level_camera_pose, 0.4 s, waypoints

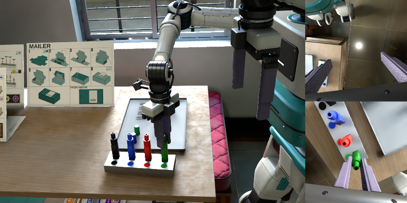R -10 700 924, 1 100 -1, 67 0 74, 22. L 188 391 661, 0 100 0, 16 0 -99, 128. Base. Camera 1591, -3 51 86, 100 7 0
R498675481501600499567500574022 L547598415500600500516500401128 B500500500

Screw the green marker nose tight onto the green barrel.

R498675481501600500585500553035
